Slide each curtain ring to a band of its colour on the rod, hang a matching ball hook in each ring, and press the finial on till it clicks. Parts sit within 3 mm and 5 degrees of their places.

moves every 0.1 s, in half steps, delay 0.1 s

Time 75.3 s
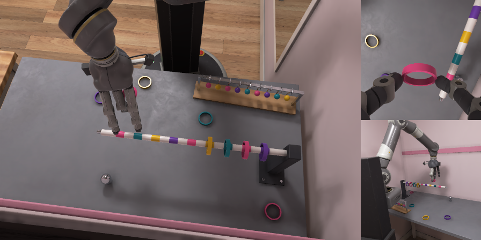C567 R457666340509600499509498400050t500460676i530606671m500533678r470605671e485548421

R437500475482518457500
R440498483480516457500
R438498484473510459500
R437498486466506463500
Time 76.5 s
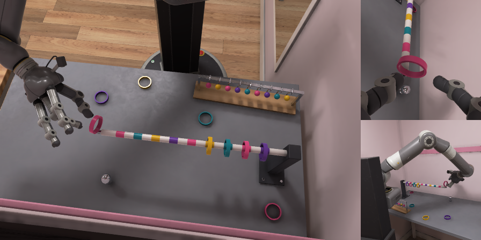C567 R424681326570545444489430429040t500464675i530606671m500527677r470605671e427589423

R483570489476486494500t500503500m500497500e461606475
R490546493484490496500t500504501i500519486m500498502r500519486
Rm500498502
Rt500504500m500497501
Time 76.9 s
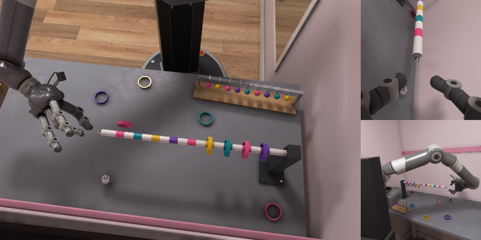C567 R421692325576535445492422438034t500467676i530619661m500525678r470619662e421605420

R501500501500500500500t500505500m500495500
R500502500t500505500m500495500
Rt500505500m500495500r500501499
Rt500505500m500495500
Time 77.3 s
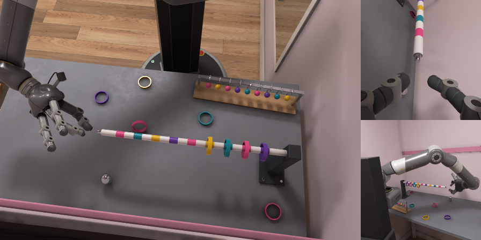C567 R421692325576535445491422438025t500472676i530624657m500520678r470624657e421606420

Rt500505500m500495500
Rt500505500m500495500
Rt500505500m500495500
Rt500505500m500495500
